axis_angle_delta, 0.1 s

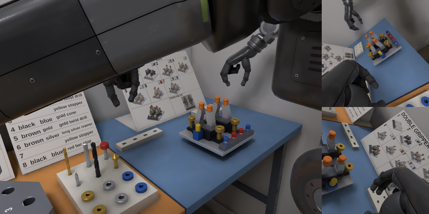R 497 -228 182, 0 0 -100, 67 75 1, 39, tips 14 20 124, 24 74 125, 7 74 125, -10 40 66, -22 39 60. L 361 263 251, 0 1 -100, -26 96 1, 14, tips 15 -26 124, 15 -67 126, 6 -43 74, -10 -40 66, -21 -39 59. Base. Camera -147 421 425, 84 -42 -36, -46 -89 -4

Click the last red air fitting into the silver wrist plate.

right position: 3.4 -2.6 -2.3; rotation: -0.02 0.06 1.00 0.9; gripper: 4.0; thumb: 0.0 0.0 0.0; index: 0.0 0.0 0.0; middle: 0.0 0.0 0.0; ring: 0.0 0.0 -0.1; little: 0.0 0.0 0.0
left position: 0.0 0.0 0.0; rotation: -0.91 0.41 -0.06 0.1; thumb: 0.0 0.1 0.0; index: -0.1 0.1 0.0; middle: 0.0 0.0 0.0; ring: 0.0 0.0 0.0; little: 0.1 0.1 -0.1
base: 0.0 0.0 0.0
